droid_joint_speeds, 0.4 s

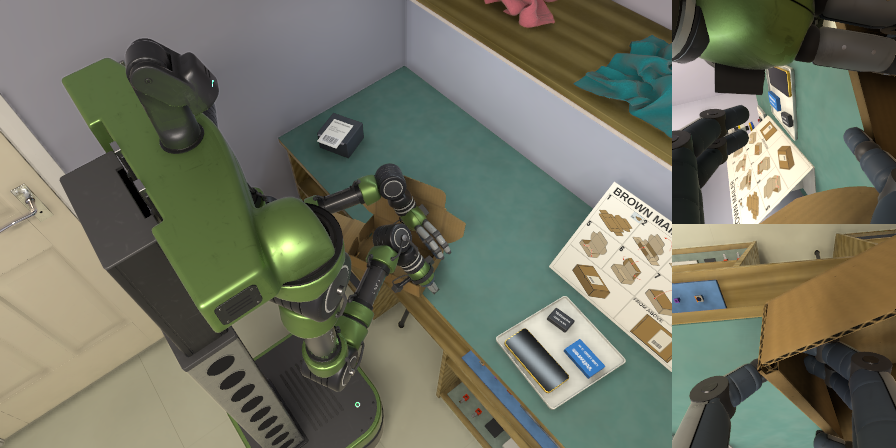R joints -28 -7 104 -42 -100 -63, 447 -125 795, 29 3 -96, -2 100 3, 6, tips 0 -4 142, 12 15 146, -12 23 147. L joints -23 6 96 20 -82 -73, 496 -117 896, 5 -91 -40, 22 40 -89, 82, tips 0 61 145, 12 -38 147, -12 -38 147. Torso joints 640. Base. Camera -49 -636 2121, 25 52 -82, 82 -57 -11

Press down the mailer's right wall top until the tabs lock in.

[0.00, 0.00, -0.01, 0.00, 0.01, 0.00, 1.00, 0.000, -0.001, 0.002, 0.000, 0.004, 0.002, 0.000, -0.003, -0.002, 0.21, -0.10, 0.16, 0.06, -0.13, -0.18, 0.47, 0.000, -0.062, 0.008, 0.000, 0.000, 0.000, 0.000, 0.000, 0.000, 0.001, 0.000, 0.000, 0.000]
